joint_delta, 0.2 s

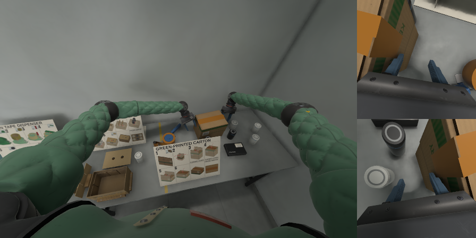R joints 72 30 -104 47 111 -84 -4, 892 -343 883, -43 17 -89, -23 93 28, 65. L joints 66 22 -96 76 98 -59 -110, 783 -48 881, -22 -41 -89, -43 85 -28, 65. Torso joints 917. Base. Camera 151 5 1675, 67 6 -74, 9 -100 0

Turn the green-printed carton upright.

R515569522624478616523501 L551514450572380556594501 T499
